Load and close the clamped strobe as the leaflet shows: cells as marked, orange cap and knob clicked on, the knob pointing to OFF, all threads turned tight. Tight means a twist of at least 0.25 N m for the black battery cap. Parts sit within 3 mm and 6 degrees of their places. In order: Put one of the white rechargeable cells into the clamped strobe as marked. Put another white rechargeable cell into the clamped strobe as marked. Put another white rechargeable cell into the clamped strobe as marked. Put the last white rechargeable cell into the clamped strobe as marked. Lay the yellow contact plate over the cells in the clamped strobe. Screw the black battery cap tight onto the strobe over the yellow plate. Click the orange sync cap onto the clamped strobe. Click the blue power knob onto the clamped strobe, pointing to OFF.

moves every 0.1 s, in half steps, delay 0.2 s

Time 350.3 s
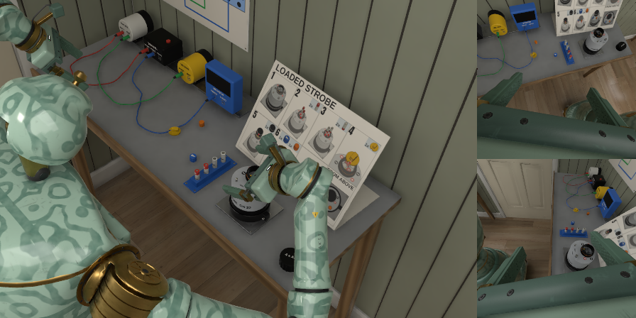C546 R504710452444553564560473575110e529722357 L409689510556579524530508405110e326694506

hold
B501499495
B502497483
B503495467
R502500498 B505493453
B506491441
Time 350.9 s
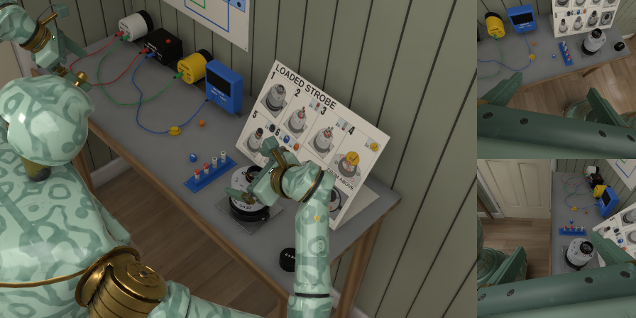C546 R508710447447553567564473572110e528722350 L416689509557579521525507404110e333694510

B507489433
L500498498 B507488430
B508489430
B507490436
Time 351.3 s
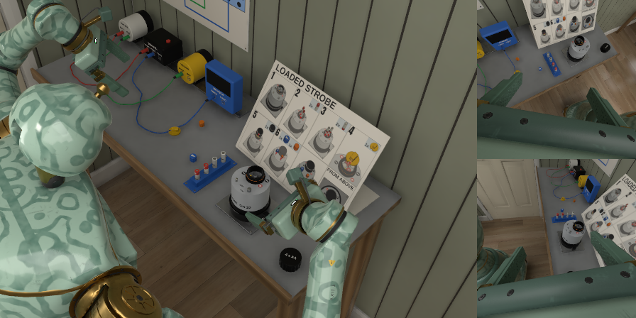C546 R522710425461553575576473559110e524722326 L443689503560579510507507400110e362694520

B506491446
B504493460
B503496475
hold
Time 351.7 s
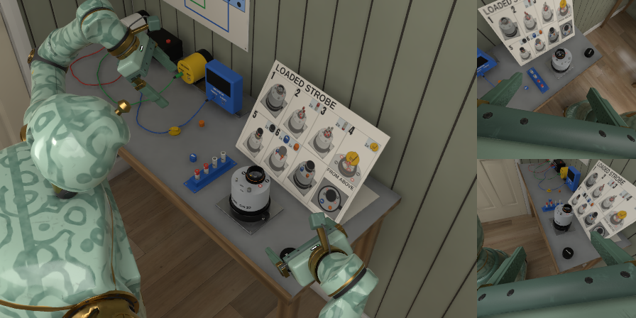C546 R531710404473552581585473546110e516722307 L466689494561579500490508401110e388694524

hold
hold
hold
hold
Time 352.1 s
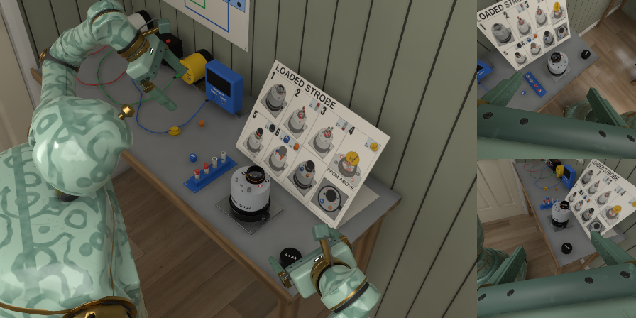C546 R532710402475553581585473544110e515722305 L468689493561579499489508401110e390694524

hold
hold
hold
L500500500
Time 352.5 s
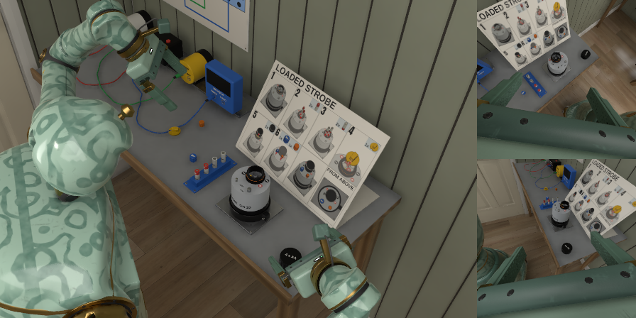C546 R532710402475553581585473544110e515722305 L468689493561579499489508401110e390694524

L504502500498498500500
L508506502498496502500
L512510505496494502500e508498500
L518514505496494502500e510504502
L522518507494492504500e512500503
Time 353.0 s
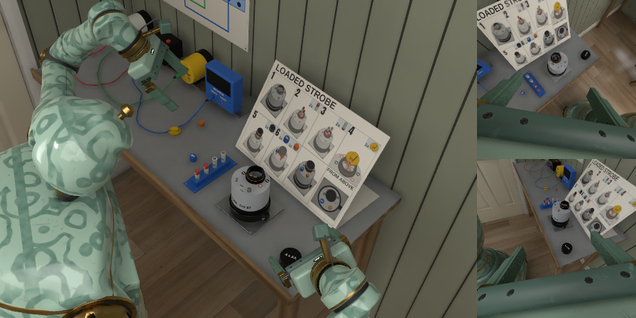C546 R532710402475553581585473544110e515722305 L469690494560580500491506401110e391694524

L524524509494490504500e508496500
L526528509494488504500e506500502
L528532509494486506500e510500504
L529536511492484506500e512498503
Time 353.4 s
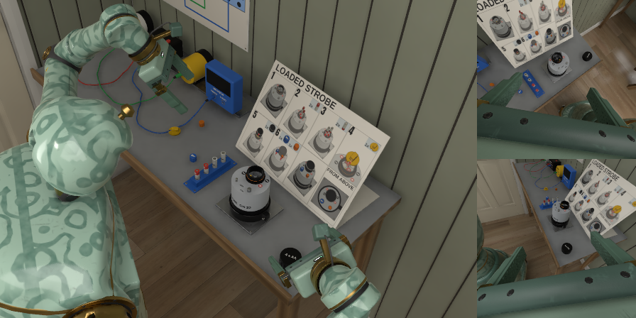C546 R532710402475553581585473544110e515722305 L474695495558582500497502400110e392694524

L529542511492484506500e508500502
L527548511494482506500e508500502
L527552513494482508500e510496502
L527556515494480508500e510496502
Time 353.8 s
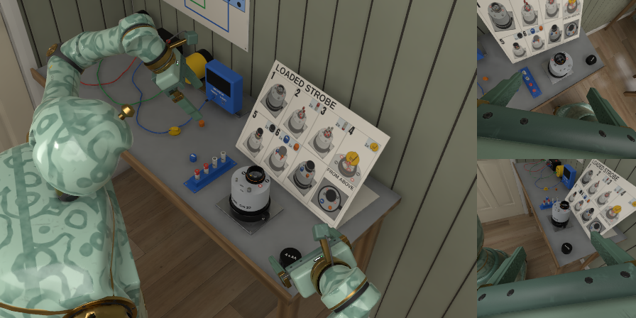C546 R532710402475553581585473544110e515722305 L480704498554584502509496400110e395694525

L523562517494480508500e506496502
L517566517496480508500e504498502
L513568517496480508500e508496500
L509570516498480508500e504496502
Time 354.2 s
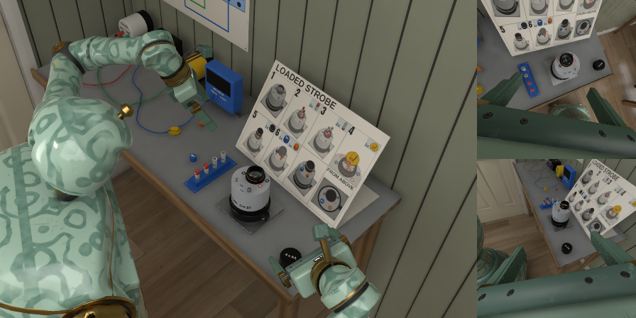C546 R532710402475553581585473544110e515722305 L486717501548587506524493403110e397693525

L505570518498480508500e502496502
L499572520498480508500e504496500
L493572520498480508500e502496500
L487570517500482508500e502496500
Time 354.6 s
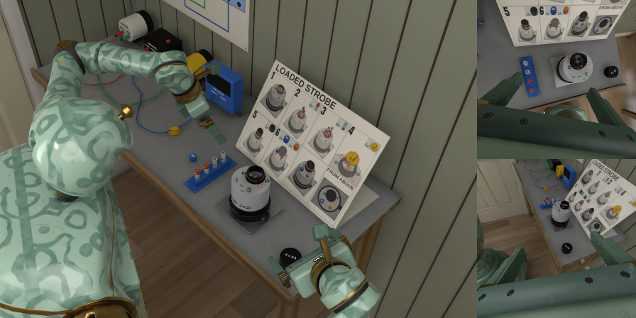C546 R532710402475553581585473544110e515722305 L488732505542590510538493408110e398692526

L485568517500482508500e502500500
L481566517500484508500e502498500
L477562515500486506500e498496500
L477554515500486506500e498496500
